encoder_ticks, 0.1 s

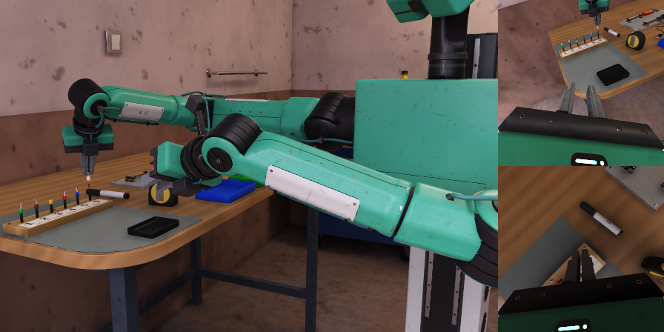R joints -35 89 44 92 -119 112 -70, 409 -754 942, -23 -45 -86, -90 44 1, 4. L joints 76 -7 -68 73 -85 47 -50, 556 -346 990, -8 -91 -41, -91 24 -34, 22. Torso joints 503. Camera 1104 266 1179, -79 -59 -19, -60 80 0
1653,3066,2553,3099,698,3327,1254,4,2909,1966,1276,2879,1084,2581,1476,22,503

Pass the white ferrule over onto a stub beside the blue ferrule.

1650,3062,2548,3106,691,3321,1260,0,2909,1966,1276,2879,1084,2581,1476,22,503
